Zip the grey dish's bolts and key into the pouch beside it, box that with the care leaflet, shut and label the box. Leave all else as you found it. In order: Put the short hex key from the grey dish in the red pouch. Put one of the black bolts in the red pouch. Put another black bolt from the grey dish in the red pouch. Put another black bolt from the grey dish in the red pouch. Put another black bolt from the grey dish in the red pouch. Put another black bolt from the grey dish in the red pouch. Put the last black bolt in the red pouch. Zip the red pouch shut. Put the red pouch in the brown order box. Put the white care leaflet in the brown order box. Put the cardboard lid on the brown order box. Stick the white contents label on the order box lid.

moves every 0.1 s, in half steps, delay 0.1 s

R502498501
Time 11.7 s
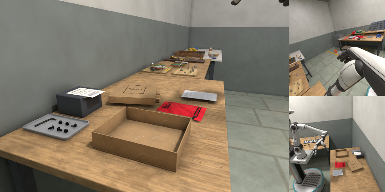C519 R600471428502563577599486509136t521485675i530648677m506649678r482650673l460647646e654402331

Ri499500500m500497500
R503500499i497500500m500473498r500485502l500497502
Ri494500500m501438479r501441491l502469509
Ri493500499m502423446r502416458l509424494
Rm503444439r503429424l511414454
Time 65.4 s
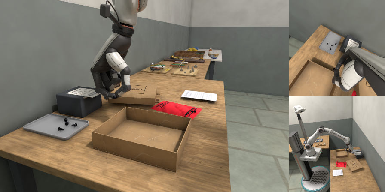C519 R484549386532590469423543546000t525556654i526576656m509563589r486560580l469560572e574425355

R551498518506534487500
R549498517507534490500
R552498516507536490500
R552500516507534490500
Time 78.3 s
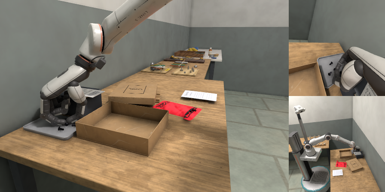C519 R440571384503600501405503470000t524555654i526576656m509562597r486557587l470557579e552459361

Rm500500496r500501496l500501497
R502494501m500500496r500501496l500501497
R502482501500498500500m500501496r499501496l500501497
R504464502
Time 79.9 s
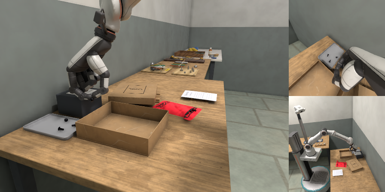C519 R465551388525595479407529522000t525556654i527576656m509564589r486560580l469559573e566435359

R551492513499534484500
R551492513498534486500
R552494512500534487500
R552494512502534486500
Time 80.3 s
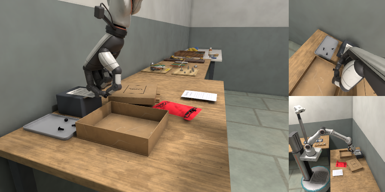C519 R476549391527591470420539545000t525556654i527576656m509564589r486560580l469559573e571429358

R552496512502534486500
R552496512503534488500
R553496510503534488500
R555498511506534487500
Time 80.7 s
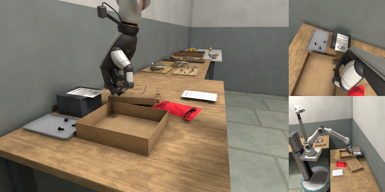C519 R487548393526590464438544565000t525556654i527576656m509564589r486560580l469559573e575424356

R557500512508534488500
R557500512507536490500
R557502510509536491500
R557502510509534491500
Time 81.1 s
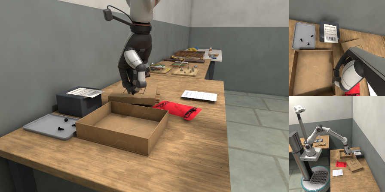C519 R498548395521590461462544581000t525556654i527576656m509564589r486560580l469559573e580420354

R557502510511534492500
R557504510513534491500
R558506508513534491500
R560508509514534494500
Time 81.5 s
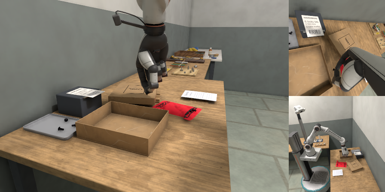C519 R510549397516592464488538592000t525556654i527576656m509564589r486560580l469559573e584416351

R560508509516534494500
R561510507518532495500
R561512507520532496500
R564514506520532496500
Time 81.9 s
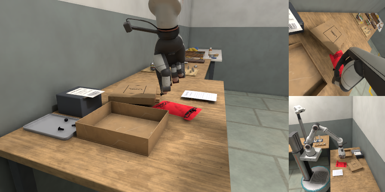C519 R523552400510595472513527595000t525556654i527576656m509564589r486560580l469559573e588413349

R565514507521530497500
R565518507521530497500
R568522506523530498500
R568526506525528499500
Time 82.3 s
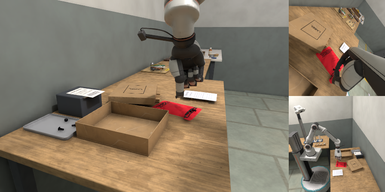C519 R537555402506599485536512593000t525556654i527576656m509564589r486560580l469559573e590412347

R570530507525526499500
R567532508525524499500
R555530506521520499500
R539522503513514500500
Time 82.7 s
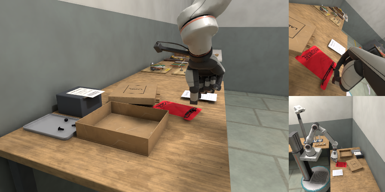C519 R551562405505600503553495585000t525556654i527576656m509564589r486560580l469559573e587413348

R520512501507506499500
hold
hold
R496518498
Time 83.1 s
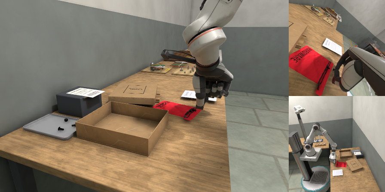C519 R555564405505600507556491582000t525556654i527576656m509564589r486560580l469559573e586414348

R494534499500502500500
R493534501
R493520505
R492508507
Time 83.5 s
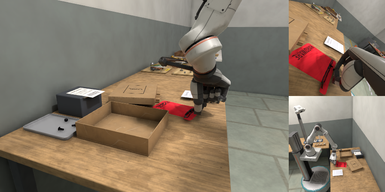C519 R553570405505600507557491582000t525556654i527576656m509564589r486560580l469559573e580419350

R489500510
R486498511
R486500511
R484500510
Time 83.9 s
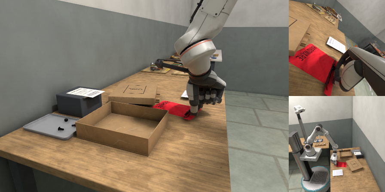C519 R550571407505600507557491582000t525556654i527576656m509564589r486560580l469559573e578420351

R484498510
R492498507
hold
hold
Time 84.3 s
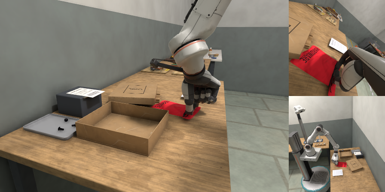C519 R547571409505600507557491582000t525556654i527576656m509564589r486560580l469559573e577421352

hold
Rt500503499i500497499m500500501
Rt500500499i500501500m500499506r500499502l501498503
Rt500496500i499505500m500497511r500498505l501498504
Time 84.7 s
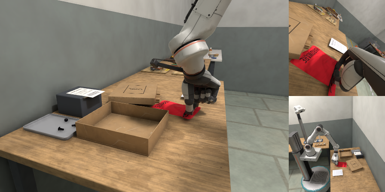C519 R548571409505600507557491582000t525556654i527576656m509563590r486560580l469559573e578421352

Rt500494501i499508501m500498513r500497511l501497509
Rt500494501m500500506l501499506
Rm500500503
Rm499500503r500500503l500500502
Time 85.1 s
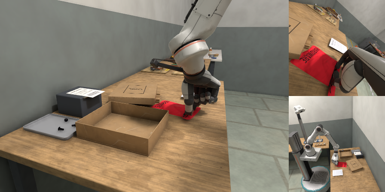C519 R548571409505600507557491582002t525550654i526584657m509561601r486557591l470556581e578421352

Rm499500503r500500503l500500503
Rm500501503
Rm500501502l501500502
hold
R501494498
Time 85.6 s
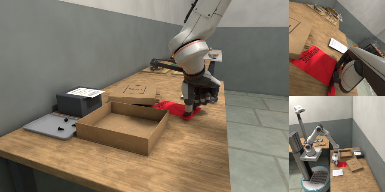C519 R548571409505600507557491582003t525549654i526585657m509562605r486557594l470556584e578421352

hold
R502496501
hold
hold
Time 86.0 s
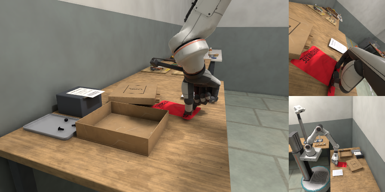C519 R548570409505600507557491582003t525549654i526585657m509562605r486557594l470556584e578421352

hold
R504482497
R504464495
R498446495502498501500
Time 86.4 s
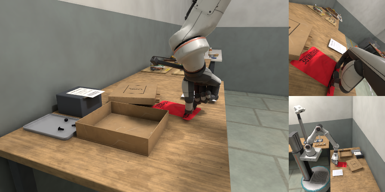C519 R548567409505600507557491582003t525549654i526585657m509562605r486557594l470556584e580418351

R486434493501494503500
R461430484500490504500
R440434478499486506500
R424442473499482506500
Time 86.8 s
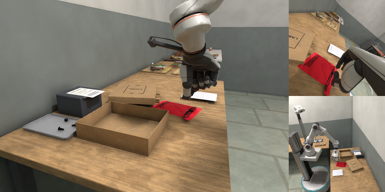C519 R539552406501600508551493586003t525549654i526585657m509562605r486557594l470556584e588412344

R418452472498480504500
R413462469498480504500
R411468468498480504500
R410474470496480503500
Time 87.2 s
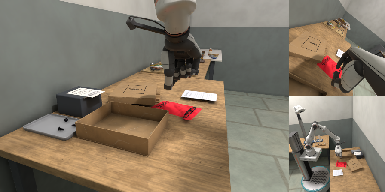C519 R520543399498600507538494592003t525549654i526585657m509562605r486557594l470556584e587412340

R408480469495480502500
R406486468495480502500
R405492468497480501500
R404498469497482501500
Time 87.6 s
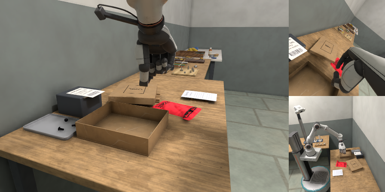C519 R499540392498600504524496597003t525549654i526585657m509562605r486557594l470556584e579416339

R405506468496482500500
R408512469496482500500
R408518469496482500500
R409524472496484500500
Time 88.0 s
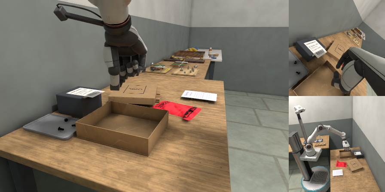C519 R477543385500600501511499599003t525549654i526585657m509562605r486557594l470556584e567426337

R409530472496484503500
R414538472496486503500
R417544474497486501500
R421550475497486501500
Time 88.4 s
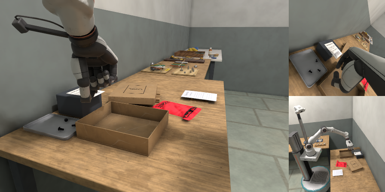C519 R457551379501600499500501600003t525549654i526585657m509562605r486557594l470556584e555441336

R429554477496488503500
R446550483498490504500
R461538488498492504500
R480518495
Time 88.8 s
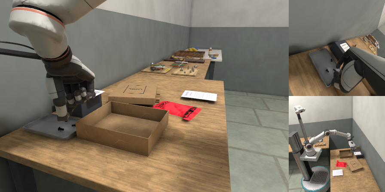C519 R444562374502600497492503600003t525549654i526585657m509562605r486557594l470556584e547457335

R496504500
hold
hold
hold
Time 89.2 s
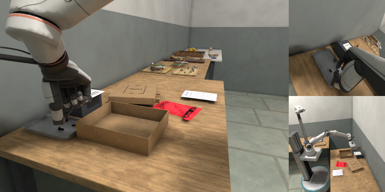C519 R443563374501600497491503600003t525549654i526585657m509562605r486557594l470556584e546457335

R493514501
R484528501499500502500
R487530500
R494522499
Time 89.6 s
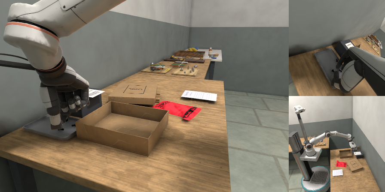C519 R441568374501600496491504600003t525549654i526585657m509562605r486557594l470556584e544463335

R500516500
R502514501
hold
R502500501
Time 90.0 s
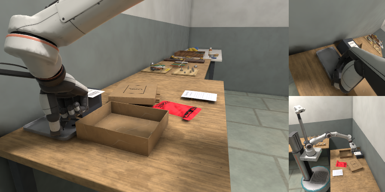C519 R440571374500600496491504600003t525549654i526584657m509562605r486557594l470556584e544465335

hold
hold
Rt500504500i500496500
Rt500505500i500495500
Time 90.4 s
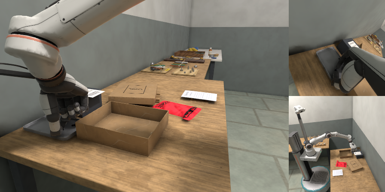C519 R440571374500600496491504600002t525550654i526584657m509562605r486557594l470556584e544465335

Ri500495500
Rt500503500i501495500
Rt500499500i500499500
R503500499t500501498i500498498m500500498r500500497l500500498
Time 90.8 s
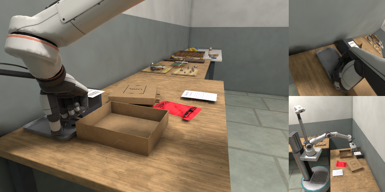C519 R440571374500600496491504600000t525553655i526579657m509562605r486557594l470556584e544465335

Rt500503498i500497498m500499495r500500496l501500496
Rr500500496
Rm500500495r500500496l501501496
Rt500502500i500499500m500500495r500500496l501501496
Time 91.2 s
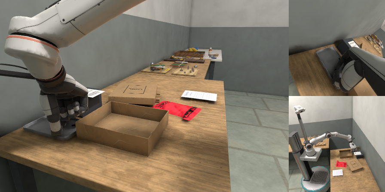C519 R440571374500600496491504600000t524554654i526578656m509561600r486557589l470556580e544466335

R502500501t500501500r500500496l500501497
Rm500501497r500501497l500501498
Rr499502498
Rt501502499
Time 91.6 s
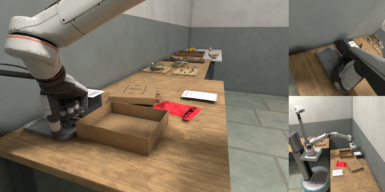C519 R440571374500600496491504600000t524554654i526578656m509562596r486558585l470558577e544466335

Rm500500499
Rt501503499i500498499m500500498r500502498l500500499
Rm500501497l500500498
Rr500501498
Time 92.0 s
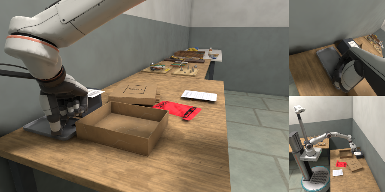C519 R440571374500600496491504600000t524554654i526578656m509563593r486560584l469558576e544466335

Rm500500499
hold
hold
hold
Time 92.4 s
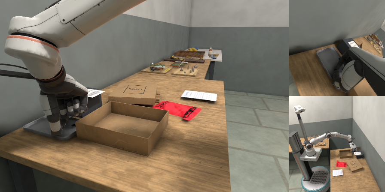C519 R440571374500600496491504600000t524554654i526578656m509563592r486559583l469558575e544466335

hold
hold
hold
hold
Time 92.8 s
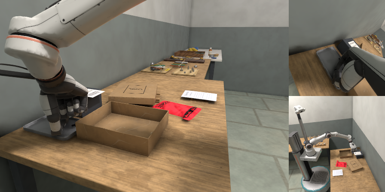C519 R440571374500600496491504600000t524554654i526578656m509563592r486559583l469558575e544466335

hold
hold
hold
hold
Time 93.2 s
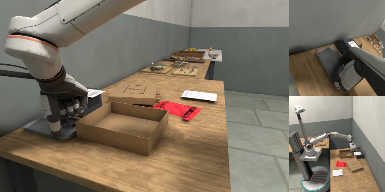C519 R440571374500600496491504600000t524554654i526578656m509563592r486559583l469558575e544466335

hold
hold
hold
hold
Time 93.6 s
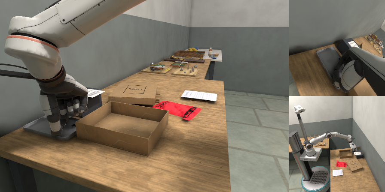C519 R440571374500600496491504600000t524554654i526578656m509563592r486559583l469558575e544466335

hold
hold
hold
hold
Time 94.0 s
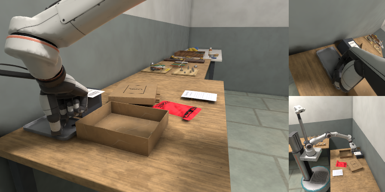C519 R440571374500600496491504600000t524554654i526578656m509563592r486559583l469558575e544466335

hold
hold
hold
hold
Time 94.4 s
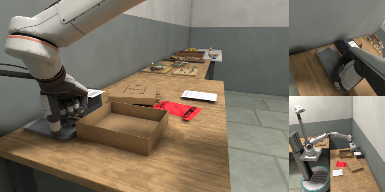C519 R440571374500600496491504600000t524554654i526578656m509563592r486559583l469558575e544466335

hold
hold
hold
hold
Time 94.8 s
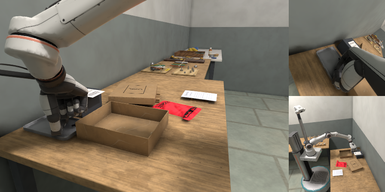C519 R440571374500600496491504600000t524554654i526578656m509563592r486559583l469558575e544466335

hold
hold
R503488499
R503474499
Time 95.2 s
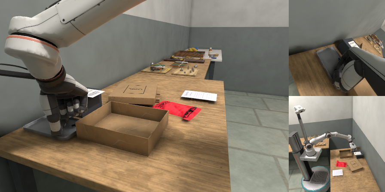C519 R440571374500600496491504600000t525555654i526578656m509563592r486559583l469558575e544465335

R502454501i500498499
R508440502t500502500i500497500m500501499r500501499l501501499
R525432508500502500500t500500502i500500502m500499513r500498511l501498510
R525454508501504498500t499503502i500497502
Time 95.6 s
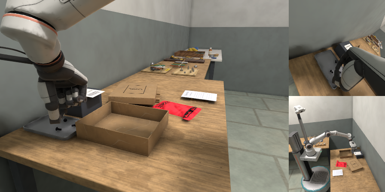C519 R442559374500600496492503600000t525557654i526576656m509562594r486559584l470557576e547456335

Rt499499500i500500501
R503502499t500503498i501496498m499501502r500500501l500500501
Rt501505497i501494497m500500495r500500496l501500496
hold
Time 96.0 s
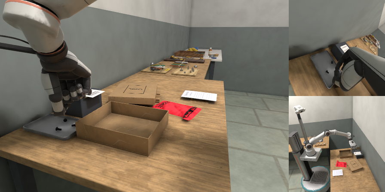C519 R443558375501600497493503600000t524558654i527575656m509562603r486557592l470556583e547455335

R502500501i500496498m500500497
R498510499502500501500t500500499i500501499m500500501r500500501l500500501
R495518497504502502500t500494500i499507500m499500503r500500503l500500502
R494522495504502500500t500491500i499510500m500500503l500500503
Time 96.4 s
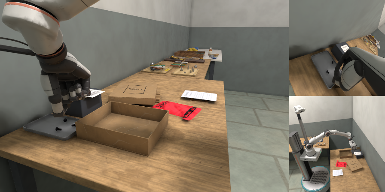C519 R442560375500600498493502600000t524556654i526576656m509562602r486557591l470556582e546458335

R494522495504502500500t500492501i499509501m500500503r500500503l500500503
R493520497505502503500m500500503
R495516497
R498508499
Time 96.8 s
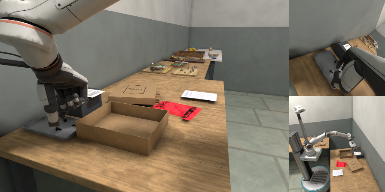C519 R441565374500600501495499600004t524549655i526585657m509561605r486557594l470556585e544463333

hold
hold
hold
R500502500500488500500
R497506501500476500500
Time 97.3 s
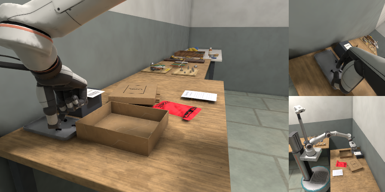C519 R440565374500600501494499600004t524548655i526585657m509561606r486557594l470556585e544463334

R498508504498470499500
R498510504497470501500
R498510504497478501500
R499514502499486502500
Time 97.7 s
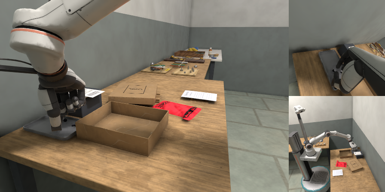C519 R439568374500600500472500596004t524548655i526585657m509561606r486557594l470556585e546458335

R500514500499492502500
R502514501
hold
hold
